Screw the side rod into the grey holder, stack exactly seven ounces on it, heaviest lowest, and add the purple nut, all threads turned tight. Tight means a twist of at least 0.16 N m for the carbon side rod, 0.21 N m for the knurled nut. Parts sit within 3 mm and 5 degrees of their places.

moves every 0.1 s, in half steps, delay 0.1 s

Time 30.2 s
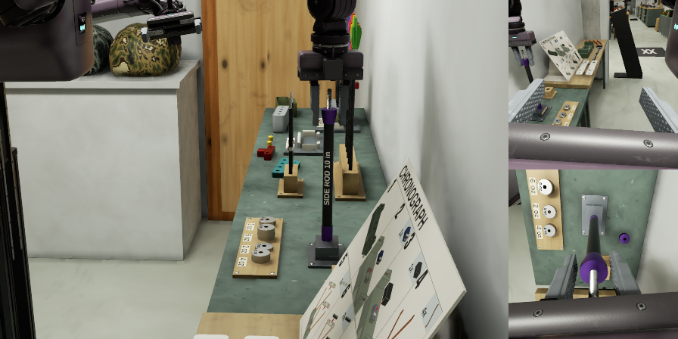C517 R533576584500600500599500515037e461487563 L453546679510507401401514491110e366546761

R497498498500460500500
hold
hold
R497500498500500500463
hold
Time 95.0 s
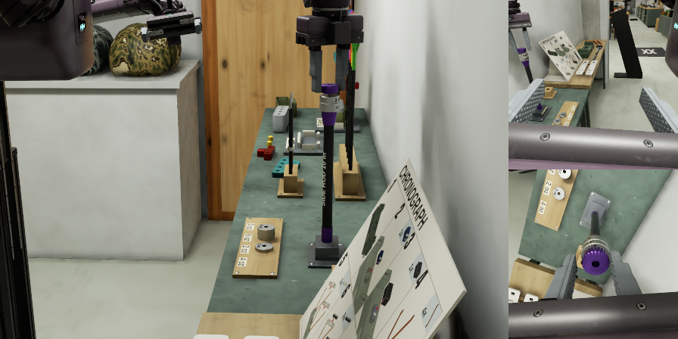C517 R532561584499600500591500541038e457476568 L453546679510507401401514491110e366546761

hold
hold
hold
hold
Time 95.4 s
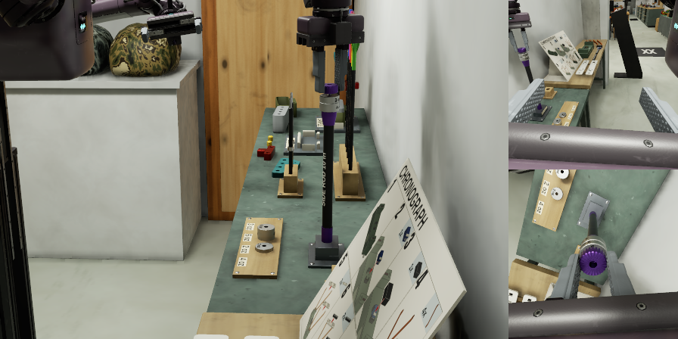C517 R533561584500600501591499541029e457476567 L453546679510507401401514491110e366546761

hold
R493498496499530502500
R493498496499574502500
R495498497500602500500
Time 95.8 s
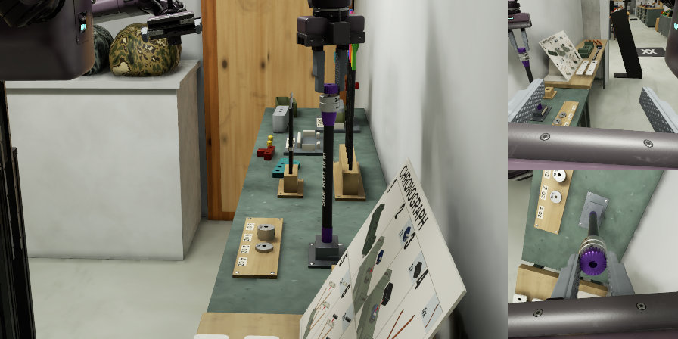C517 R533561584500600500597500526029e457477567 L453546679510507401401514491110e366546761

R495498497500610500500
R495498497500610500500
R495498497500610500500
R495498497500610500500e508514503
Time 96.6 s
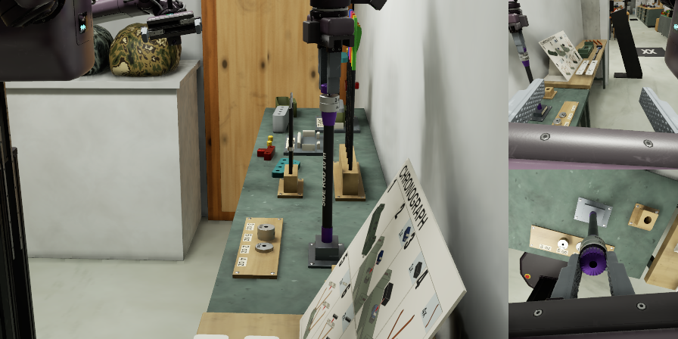C517 R532561584501600500518500402029e460483563 L453546679510507401401514491110e366546761

R496498495500610500500e503498511
R496498495500610500500e505504508
R496498495500608500500e505502508
R494498494500610500500e505500508
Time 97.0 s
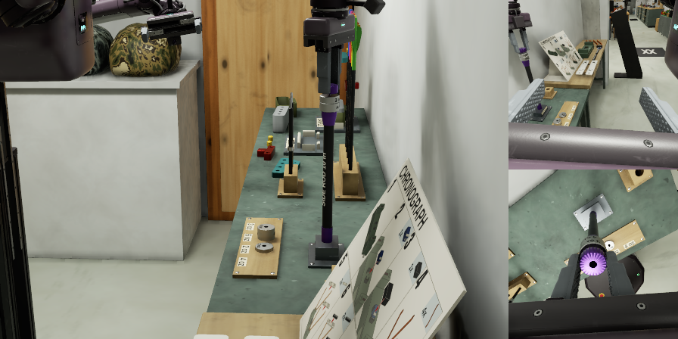C517 R533561584500600500439500421029e460483564 L453546679510507401401514491110e366546761

R494498494500610500500e505502508
R494498494500610500500e506502509
R494498494500610500500e505502508
R494498494500610500500e506504509
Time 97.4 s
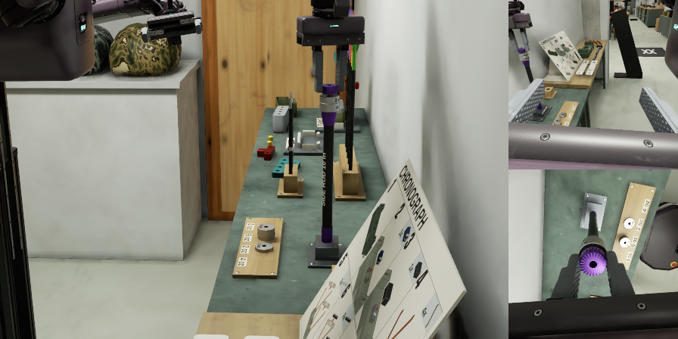C517 R533561584500600500400500491029e460483564 L453546679510507401401514491110e366546761

R494498494499610502500e505504510
R494498494499608502500e503500511
R493498493499608502500e505504508
R492498495499610502500e505506508
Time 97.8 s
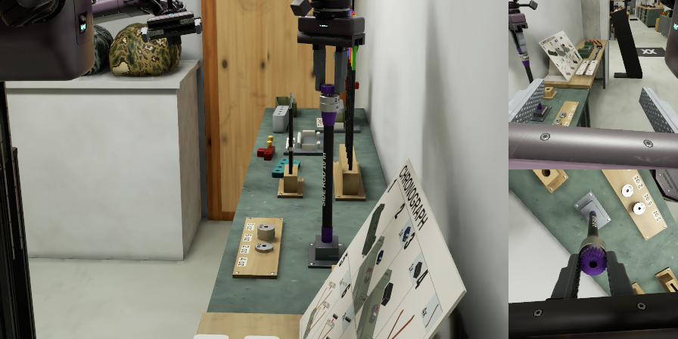C517 R533561584500600500426500567029e460483564 L453546679510507401401514491110e366546761

R492498495499610502500e504502509
R492498495499610502500e504500509
R492498495499610502500e506504509
R492498495499610502500e508512505
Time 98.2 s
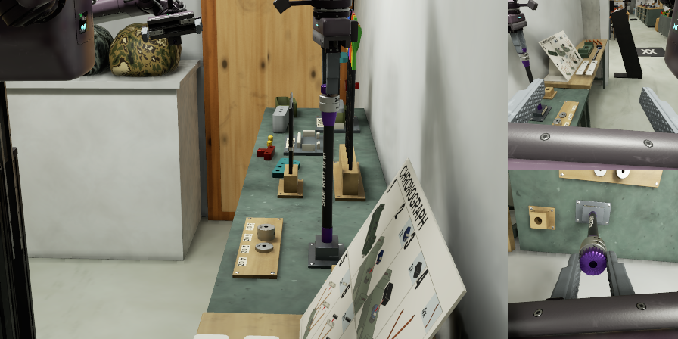C517 R533561584500600500500500600029e460483564 L453546679510507401401514491110e366546761

R492498495499608502500e510520504
R493498496499580502500e508518505
R493498496499536502500
hold
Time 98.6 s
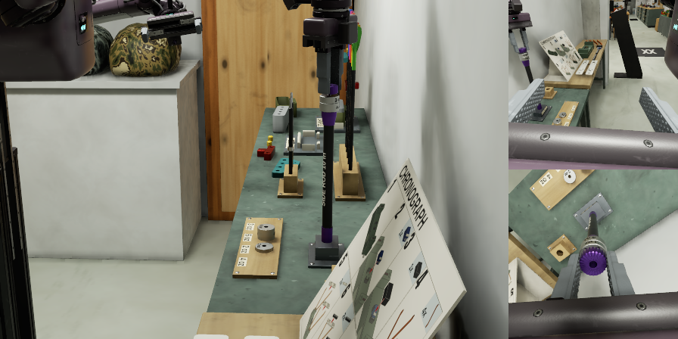C517 R533561584500600500562499578029e460485563 L453546679510507401401514491110e366546761

hold
R497498498500500500500
hold
hold
hold
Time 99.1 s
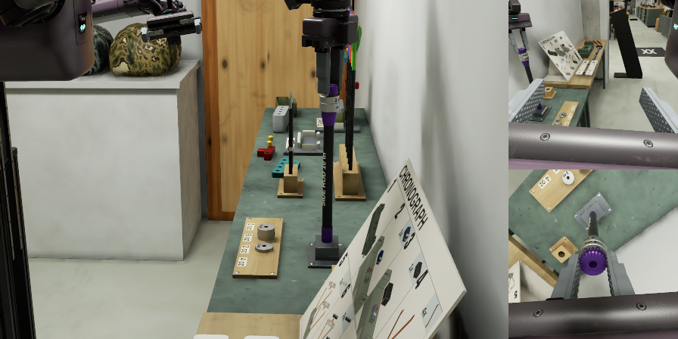C517 R533561584500600501563499578029e461486563 L453546679510507401401514491110e366546761

R495498497500500500510
hold
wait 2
R498500499500494500500
R496500500499458502500e498486518
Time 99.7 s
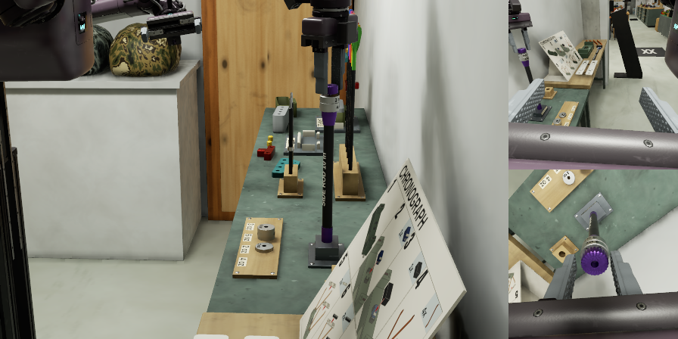C517 R533561584500600501563499577039e461486563 L453546679510507401401514491110e366546761

R494500498499416502500
R494498498500394500500e493476515
R495498497501392498500
R495498497500392500500
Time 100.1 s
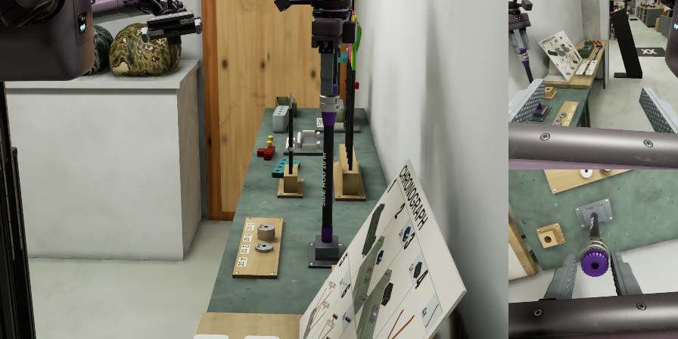C517 R532561584500600500515500599039e459481565 L453546679510507401401514491110e366546761

R497500498500390500500
R498500499502390501500e501500510
R497500498502392501500e505508503
R497500498500392500500e505506503
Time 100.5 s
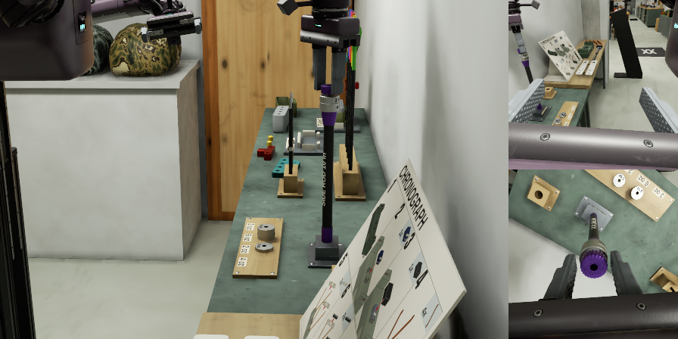C517 R532561583500600500437500578039e458478567 L453546679510507401401514491110e366546761

R498498496500392500500
R497498498500392500500e503502507
R497498501501390498500e504506500
R498500499501390498500e504508500
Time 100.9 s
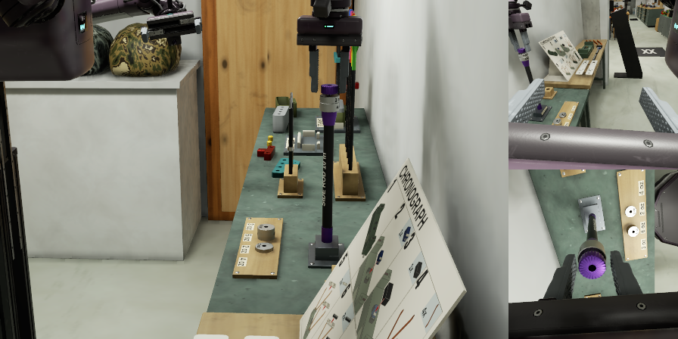C517 R532561583500600499400500507039e458478567 L453546679510507401401514491110e366546761

R497500498500392500500e503506502
R497500498500392500500
R497498498500390500500e502502504
R497498498500390500500e504508500
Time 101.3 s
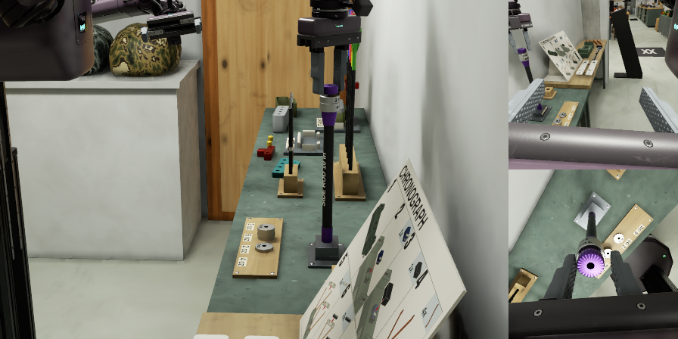C517 R532562583500600500427500431039e458478566 L453546679510507401401514491110e366546761

R497498498500392500500e504508500
R497500498500392500500
R497500498502390501500e503502507
R498498499502390501500e505506503
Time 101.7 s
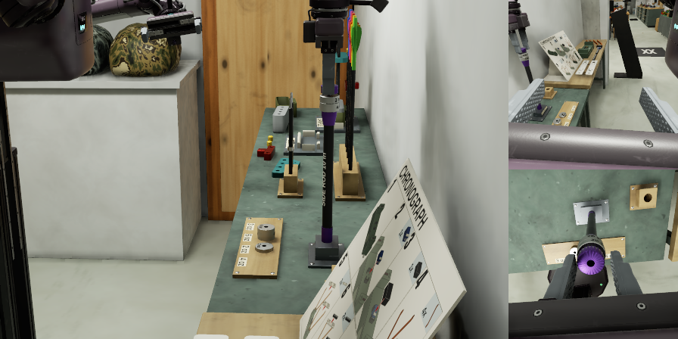C517 R532562583500600499502499400039e458478566 L453546679510507401401514491110e366546761

R498498499501392498500e504506500
R497500498500392500500e503506502
R497500498500390500500e504504505
R497498498500390500500e503502507
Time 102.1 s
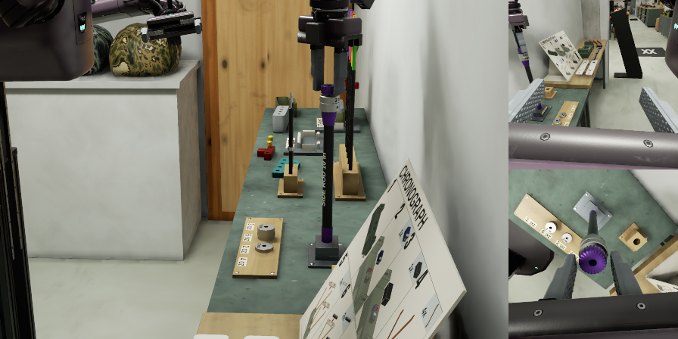C517 R532561583500600500575500434039e458479566 L453546679510507401401514491110e366546761

R497498498500392500500e503502507
R496498500502392501500
R497500498502396501500
R497498498500432500500
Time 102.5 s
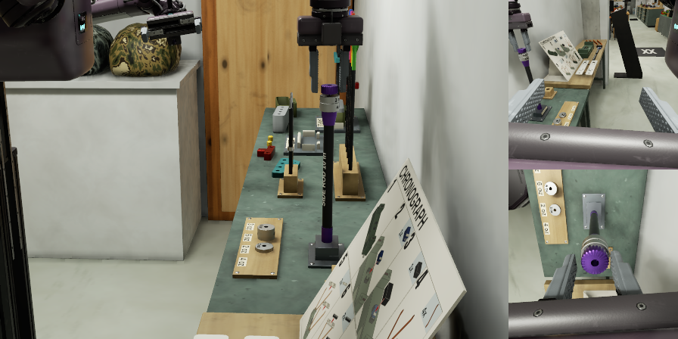C517 R532561583500600500599500510039e458478566 L453546679510507401401514491110e366546761

hold
R498500499500496500500
R498500499500500500461
R497500498
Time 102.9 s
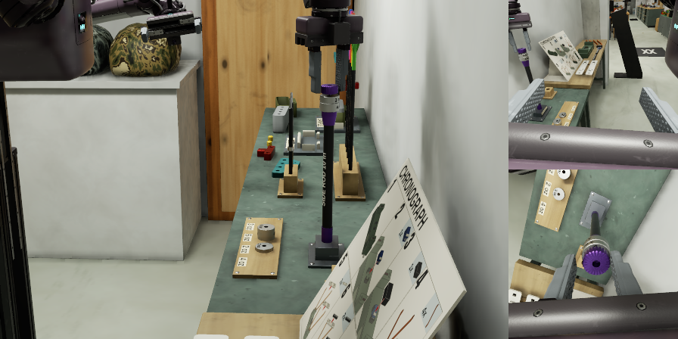C517 R532561584500600500592500540039e457476568 L453546679510507401401514491110e366546761

hold
hold
hold
hold
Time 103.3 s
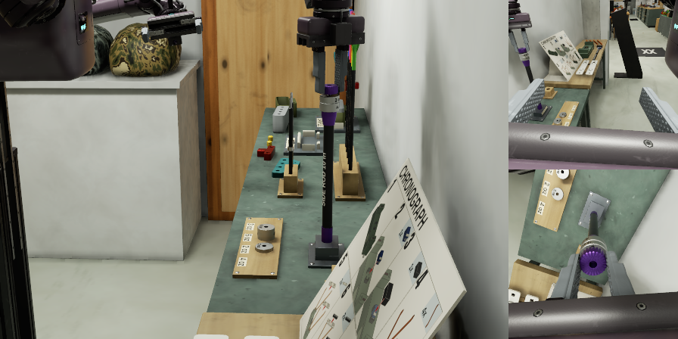C517 R533561584500600500592500540029e457476568 L453546679510507401401514491110e366546761

R493498496500506500500
R493498496500542500500
R493498496500584500500
R493498496500606500500
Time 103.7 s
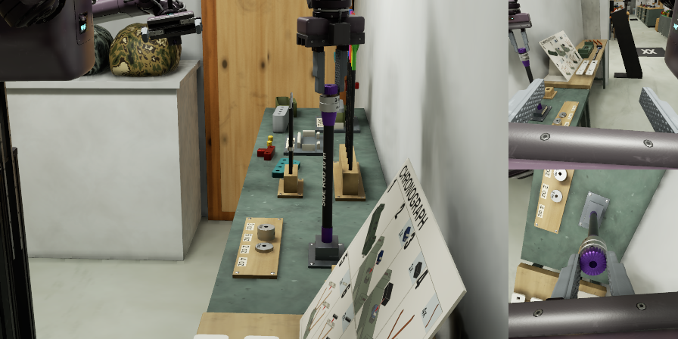C517 R533561584500600500596500528028e457477567 L453546679510507401401514491110e366546761

R493498496500612500500
R493498496500612500500
R493498496500612500500
R493498496500612500500e509514501
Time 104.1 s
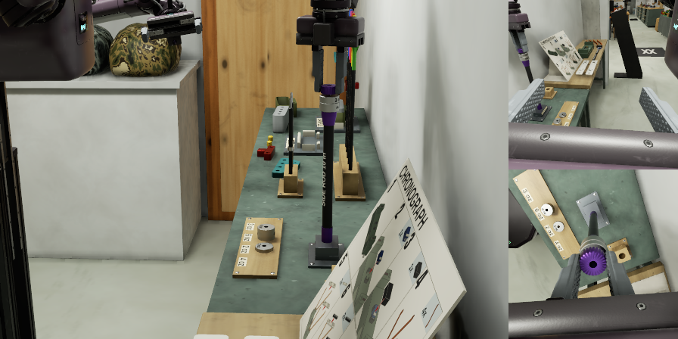C517 R533561584500600500586500450028e459481564 L453546679510507401401514491110e366546761

R494498494500612500500e506506506
R494498494500610500500e506504506
R494498494499612502500e505502510
R494498494499612502500e504500512
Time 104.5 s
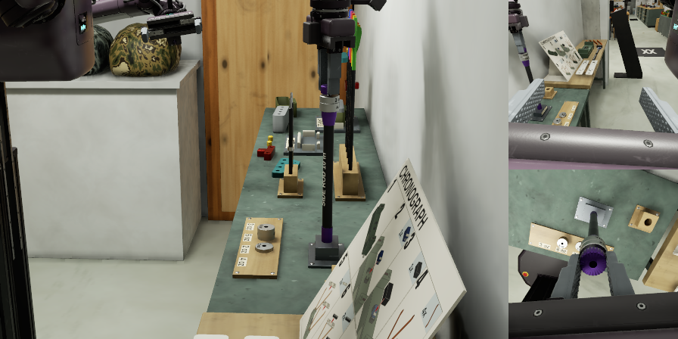C517 R532562584500600501522501402028e459483563 L453546679510507401401514491110e366546761

R494498494497612501500e503506507
R494498494497612501500e505506508
R494498494499612502500e503500511
R494498494499612502500e504504509
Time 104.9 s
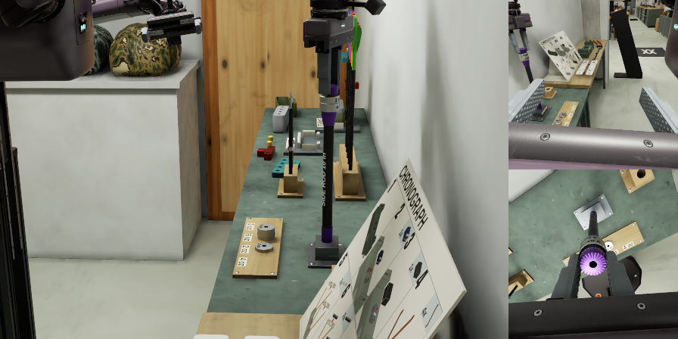C517 R532562584500600500442500418028e460483563 L453546679510507401401514491110e366546761

R494498494499612502500e506506509
R494498491499612502500e505502510
R493498493499610502500e504500512
R493498493499612502500e505504510
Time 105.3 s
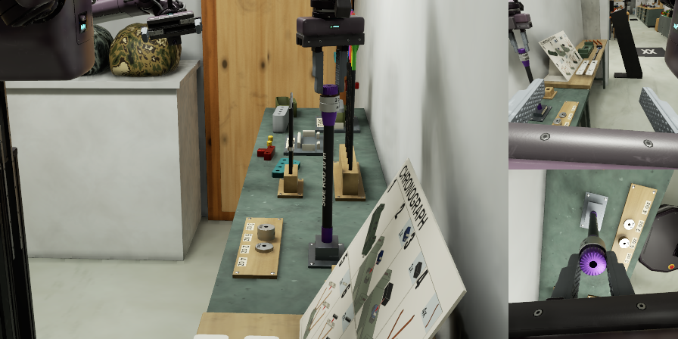C517 R533562584500600500401500488028e460483564 L453546679510507401401514491110e366546761

R493498493499612502500e505504510
R493498493499612502500e505504510
R493498493499612502500e505504510
R493498493499612502500e505504510
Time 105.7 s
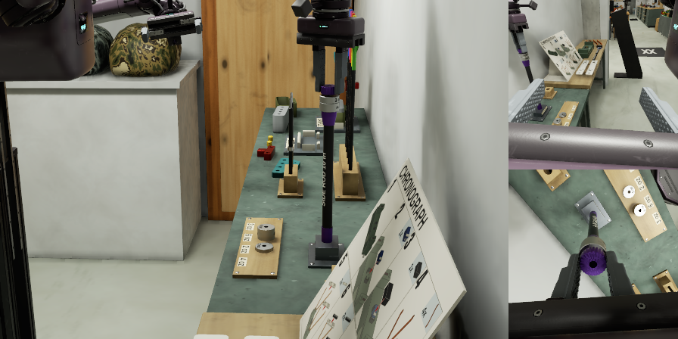C517 R533562584500600500424500565028e460483564 L453546679510507401401514491110e366546761

R491498492499612502500e505504508
R490498494499612502500e505504508
R492498495499612502500e504502509
R492498495499612502500e506510506
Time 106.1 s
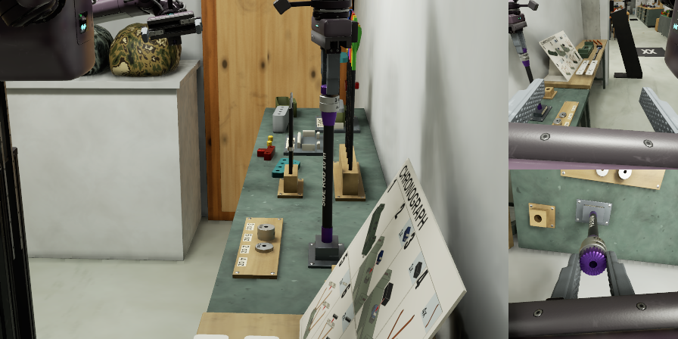C517 R533562584500600500497500600028e460483564 L453546679510507401401514491110e366546761

R492498495500606500500e509518501
R492498495502570501500e508514503
hold
R492498495499506502500
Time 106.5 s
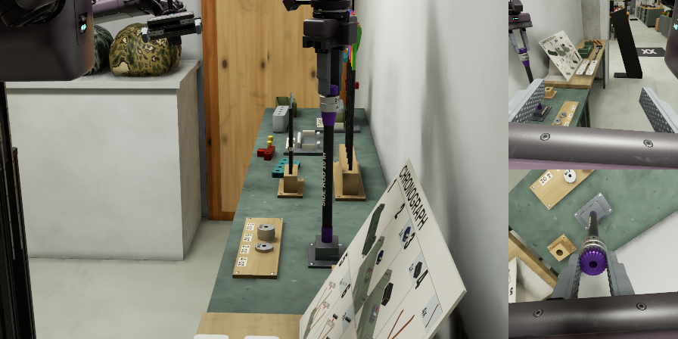C517 R533562584500600500562500579028e460485563 L453546679510507401401514491110e366546761

hold
hold
R495498497500500500500
hold
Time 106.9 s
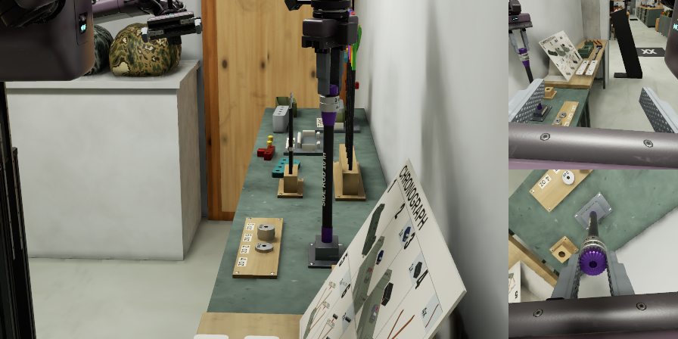C517 R533562584500600500563500577028e460485563 L453546679510507401401514491110e366546761

hold
hold
R497498498
hold
hold
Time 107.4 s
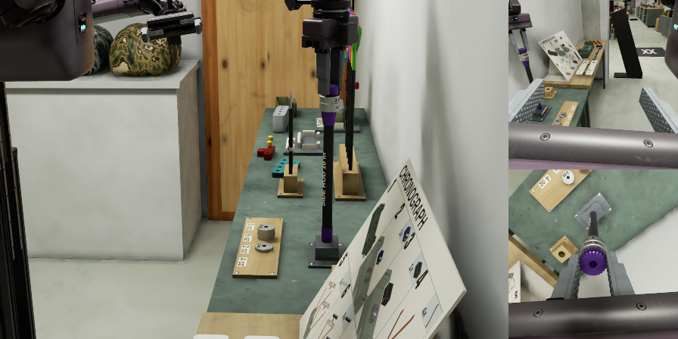C517 R533562584500600500563500577028e460485563 L453546679510507401401514491110e366546761

hold
hold
R497498498500500500510
hold
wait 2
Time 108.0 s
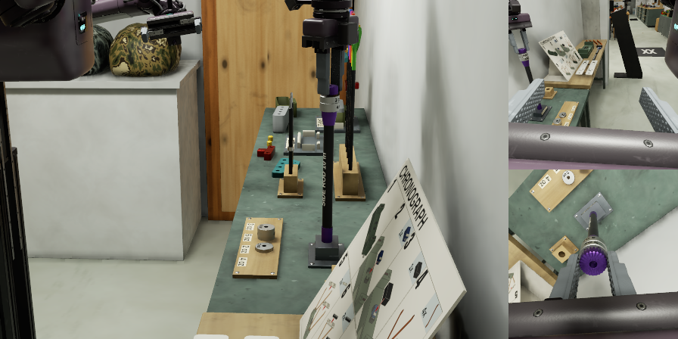C517 R533562584500600500563500577038e461485564 L453546679510507401401514491110e366546761

R497500498
hold
R495500497500476500500
R493498496500432500500
R492498497500402500500
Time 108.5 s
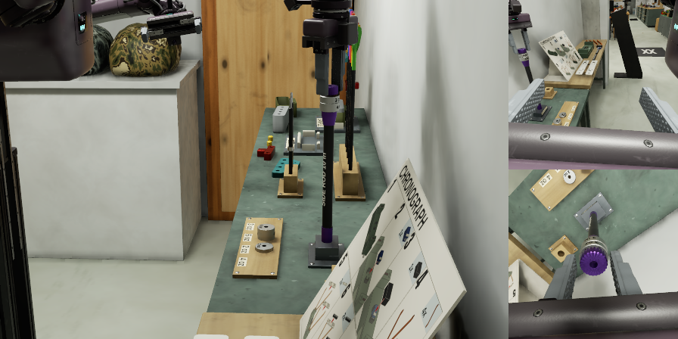C517 R533562584500600500558500582038e461485564 L453546679510507401401514491110e366546761

R494498498500392500500e495480516
R497498498500392500500
R497498498500392500500
R497500498500390500500
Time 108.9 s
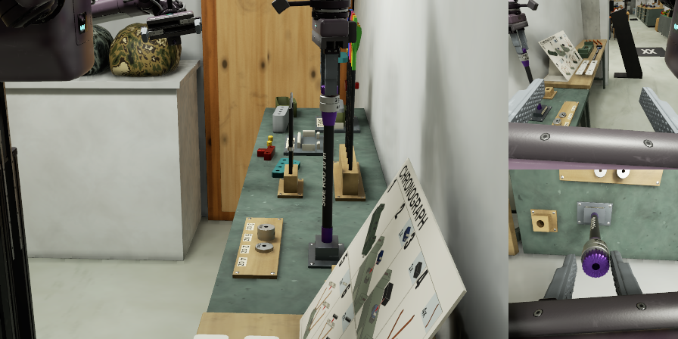C517 R532562583500600500484500599038e459480565 L453546679510507401401514491110e366546761

R497500498500390500500e501496510
R497500498500392500500e507506504
R497500498500392500500e505506503
R497498498500390500500e504502505
